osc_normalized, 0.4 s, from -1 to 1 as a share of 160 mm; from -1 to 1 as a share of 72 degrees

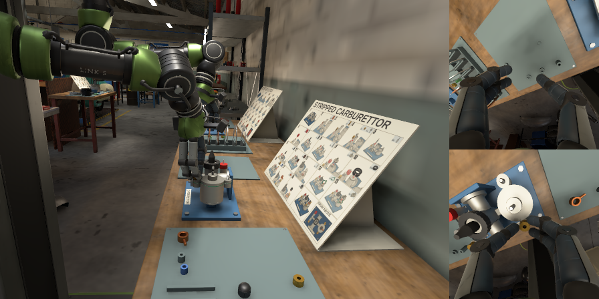R 373 -56 99, 10 -1 -99, -33 -94 -3, 14, tips 0 -17 145, 12 14 146, -12 14 146. L 396 238 145, 15 18 -97, -62 -75 -24, 40, tips 0 29 146, 12 -28 146, -12 -28 146. Base. Camera 388 -641 331, 8 96 -28, 100 -7 6

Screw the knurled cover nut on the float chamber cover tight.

[-0.008, 0.005, 0.002, -0.050, -0.003, 0.518, 0.82, 0.000, 0.013, -0.002, 0.000, 0.008, -0.001, 0.000, -0.009, 0.000, 0.000, 0.000, 0.000, 0.000, 0.000, 0.000, 0.36, 0.000, 0.000, 0.000, 0.000, 0.000, 0.000, 0.000, 0.000, 0.000, 0.000, 0.000, 0.000]
